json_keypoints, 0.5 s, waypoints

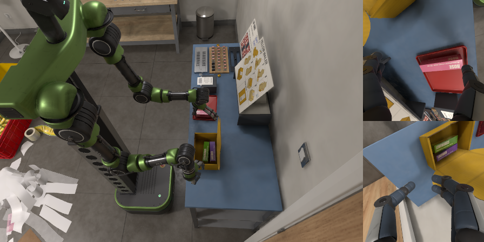R 496 -212 1020, 31 31 -90, 25 88 40, 33, tips 0 -26 145, 12 24 146, -12 24 146. L 529 228 906, 32 -2 -95, -81 51 -28, 126, tips 0 87 138, 12 -85 140, -12 -85 140. Base. Camera 525 -636 2155, -10 54 -83, 99 5 -9
{"right": {"points": [458.1, -249.4, 1127.9, 489.2, -235.2, 1009.9, 502.6, -188.6, 1030.9], "thumb": [0.0, -25.8, 145.3], "index": [11.5, 24.5, 146.2], "middle": [-11.5, 23.8, 146.4]}, "left": {"points": [490.5, 229.6, 1020.3, 469.1, 265.1, 886.1, 587.9, 190.4, 926.9], "thumb": [0.0, 86.8, 138.5], "index": [11.5, -85.5, 140.0], "middle": [-11.5, -85.2, 139.7]}, "base": [0.0, 0.0, 0.000]}

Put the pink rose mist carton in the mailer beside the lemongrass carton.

{"right": {"points": [458.3, -249.0, 1128.0, 489.3, -235.0, 1009.9, 502.8, -188.1, 1030.9], "thumb": [0.0, -25.9, 145.3], "index": [11.5, 24.0, 146.4], "middle": [-11.5, 23.4, 146.2]}, "left": {"points": [476.3, 285.5, 1005.5, 458.1, 299.5, 866.9, 591.5, 286.8, 925.2], "thumb": [0.0, 86.8, 138.4], "index": [11.5, -86.1, 139.9], "middle": [-11.5, -85.4, 139.5]}, "base": [0.2, 0.1, 0.000]}
